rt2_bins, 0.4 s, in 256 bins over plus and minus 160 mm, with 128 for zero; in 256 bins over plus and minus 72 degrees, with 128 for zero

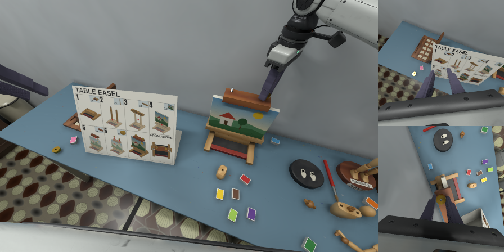R 581 -224 279, 0 0 -100, -76 65 0, 30. L 421 451 361, 48 0 -88, 26 -96 14, 40. Base. Camera 146 7 608, 63 6 -78, 9 -100 0

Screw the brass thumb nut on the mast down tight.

0 128 128 128 129 128 128 173 128 128 128 128 128 128 175 128 128 128
